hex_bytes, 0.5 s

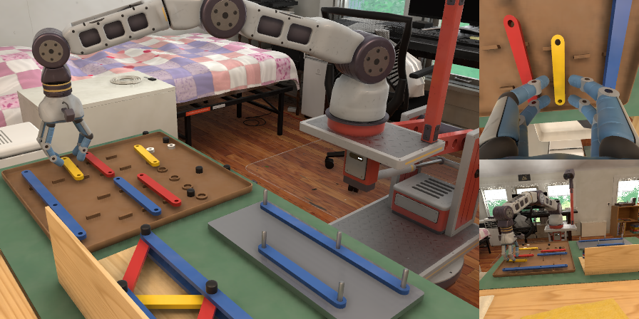R -400 466 1032, 0 100 0, -83 0 -56, 29, tips 18 -23 147, 18 23 147, -18 23 146, -18 -23 146. Base. Camera 508, 0 42 91, 100 -1 0

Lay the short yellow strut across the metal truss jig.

8007FF8D38038007E3C42800800800800800800800800800800800800800800800
